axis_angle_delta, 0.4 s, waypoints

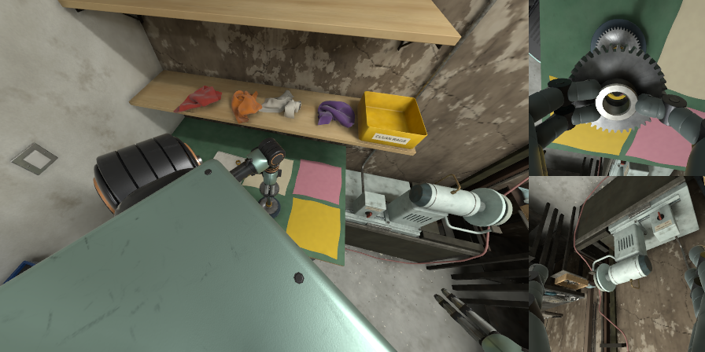R 419 -327 1162, 57 1 -82, 0 100 1, 126, tips 0 -75 146, 12 74 147, -12 74 147. L 360 316 1014, -1 -1 -100, 71 70 -2, 27, tips 0 23 130, 12 -21 131, -12 -21 131. Base. Head 49 57. Camera 99 52 1689, 36 40 -84, 75 -66 0

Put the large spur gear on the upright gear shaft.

right position: 0.0 0.0 0.0; thumb: 0.0 0.0 0.0; index: 0.0 0.0 0.0; middle: 0.0 0.0 0.0
left position: 0.0 0.0 -3.4; rotation: 0.02 -1.00 -0.07 0.6; gripper: 1.3; thumb: 0.0 -1.4 -0.6; index: 0.0 1.4 -0.8; middle: 0.0 1.4 -0.8
base: 0.0 0.0 0.0
head: -0.1 0.0
